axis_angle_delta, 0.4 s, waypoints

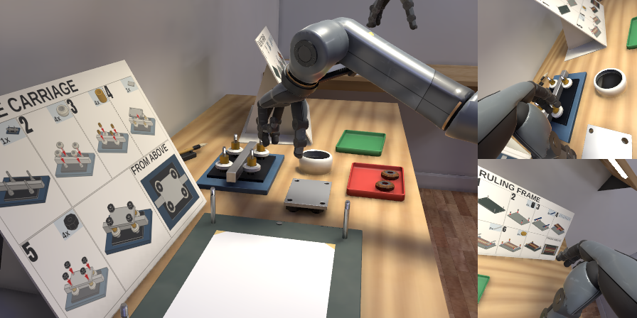R 529 -144 293, 0 0 -100, 100 0 0, 96, tips 17 -13 122, 29 106 123, 6 107 125, -18 107 121. L 452 417 103, -1 0 -100, -96 27 1, 73, tips 16 -2 124, 28 -91 125, 6 -91 125, -13 -40 66. Camera -95 1139 395, 64 -69 -34, -74 -68 0

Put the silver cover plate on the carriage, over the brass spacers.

right position: 0.0 0.0 0.0
left position: -4.3 0.0 -1.2; rotation: 0.00 0.00 1.00 23.7; gripper: 7.3; thumb: 0.0 -0.1 0.0; index: 0.0 0.0 0.0; middle: 0.0 0.0 0.0; ring: 0.0 0.0 -0.1
